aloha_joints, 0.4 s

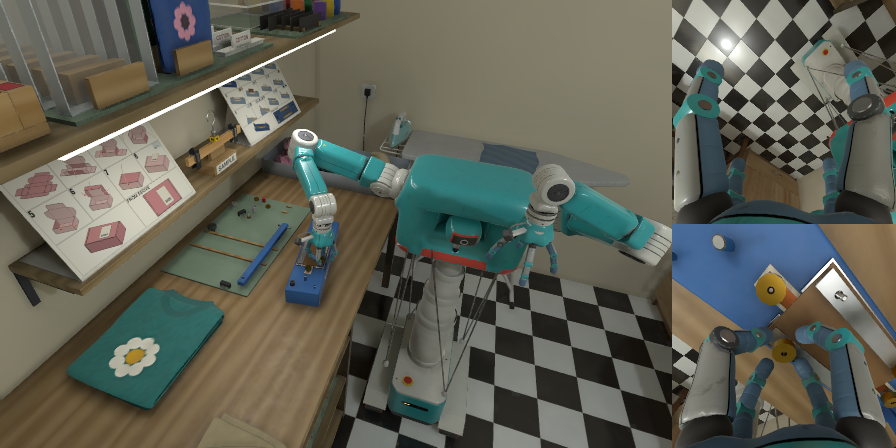R joints -28 107 26 132 -81 77 34, 283 -423 911, -1 -1 -100, -99 -12 1, 33, tips 0 -23 123, 24 0 123, 0 23 123, -24 0 123. L joints 106 47 -53 94 -66 115 -11, 399 131 1164, 1 0 -100, 0 -100 0, 126, tips 0 73 123, 73 0 123, 0 -73 123, -73 0 123. Torso joints 385. Base. Camera 1228 -87 1773, -78 -24 -58, -32 95 4
[1.856, 0.824, -0.917, 1.641, -1.157, 2.012, -0.195, 1.00, 0.000, 0.073, 0.123, 0.073, 0.000, 0.123, 0.000, -0.073, 0.123, -0.073, 0.000, 0.123, -0.487, 1.861, 0.456, 2.304, -1.406, 1.335, 0.589, 0.26, 0.000, -0.023, 0.123, 0.024, 0.000, 0.123, 0.000, 0.023, 0.123, -0.024, 0.000, 0.123, 0.385, 0.000, 0.000, 0.000]

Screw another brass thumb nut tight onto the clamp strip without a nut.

[1.855, 0.825, -0.917, 1.640, -1.157, 2.012, -0.196, 1.00, 0.000, 0.073, 0.123, 0.073, 0.000, 0.123, 0.000, -0.073, 0.123, -0.073, 0.000, 0.123, -0.584, 1.859, 0.549, 2.303, -1.413, 1.325, -0.302, 0.27, 0.000, -0.024, 0.123, 0.023, 0.000, 0.123, 0.000, 0.024, 0.123, -0.024, 0.000, 0.123, 0.384, 0.000, 0.000, 0.001]
